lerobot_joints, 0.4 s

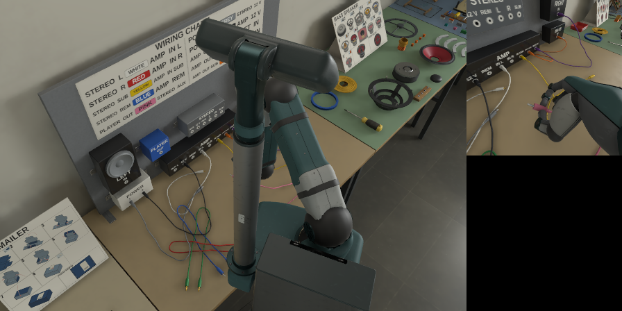R joints -46 53 126 -31 64, 356 359 110, -24 52 -82, 95 -5 -31, 0, tips 17 34 107, 23 55 108, 7 45 62. Torso joints 803. Base. Camera -473 30 1326, 59 24 -77, 38 -93 0
{"j1.pos": -46.0, "j2.pos": 52.7, "j3.pos": 125.9, "j4.pos": -31.3, "j5.pos": 63.6, "grip.pos": 0, "thumb_x.pos": 17.2, "thumb_y.pos": 34.5, "thumb_z.pos": 106.7, "index_x.pos": 22.7, "index_y.pos": 54.7, "index_z.pos": 107.7, "middle_x.pos": 6.7, "middle_y.pos": 44.7, "middle_z.pos": 62.4, "t1.pos": 803.2, "forward.pos": 0.0, "left.pos": 0.0, "turn_left.pos": 0.0}

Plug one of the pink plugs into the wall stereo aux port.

{"j1.pos": -49.2, "j2.pos": 42.7, "j3.pos": 110.3, "j4.pos": 12.8, "j5.pos": 82.3, "grip.pos": 0, "thumb_x.pos": 20.2, "thumb_y.pos": 46.5, "thumb_z.pos": 99.7, "index_x.pos": 20.7, "index_y.pos": 44.3, "index_z.pos": 101.2, "middle_x.pos": 6.6, "middle_y.pos": 44.8, "middle_z.pos": 62.3, "t1.pos": 803.1, "forward.pos": 0.0, "left.pos": 0.0, "turn_left.pos": 0.0}
